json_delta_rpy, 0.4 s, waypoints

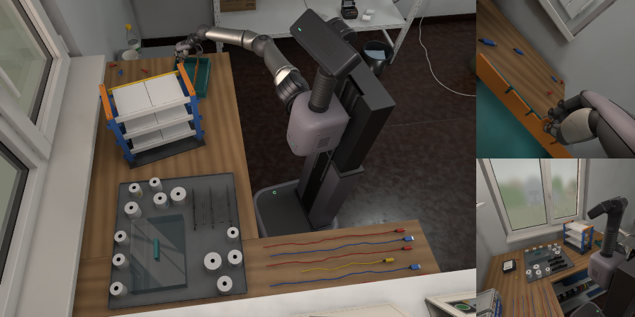R 423 -676 101, 14 -8 -99, 92 -36 16, 0, tips 12 34 103, 21 43 104, 5 43 105, -9 37 47. Base. Camera 523 646 1207, -15 -52 -84, -96 28 0

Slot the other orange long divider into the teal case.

{"arm": {"position": {"x": 1.3, "y": 2.5, "z": -2.4}, "rotation": {"roll": 0.2, "pitch": 0.5, "yaw": 1.0}, "thumb": {"thumb_x": 5.0, "thumb_y": 32.3, "thumb_z": -19.2}, "index": {"index_x": -5.5, "index_y": -15.8, "index_z": -8.8}, "middle": {"middle_x": -2.8, "middle_y": -20.8, "middle_z": -15.8}, "ring": {"ring_x": 0.0, "ring_y": 0.1, "ring_z": 0.0}}, "base": {"forward": 0.0, "left": 0.1, "turn_left": 0.0}}
